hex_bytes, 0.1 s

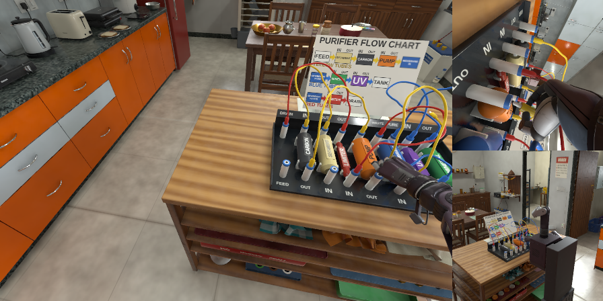R 490 496 419, 40 44 81, -85 -16 51, 2, tips 14 28 90, 15 49 92, 5 38 53, -9 36 47, -18 35 43. Base. Head 10 46. Camera 608, 0 72 70, 100 0 0

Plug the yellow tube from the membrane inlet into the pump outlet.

80F7FD80F800800800FFF800800800800800800800800800800800800800800800800800800800800
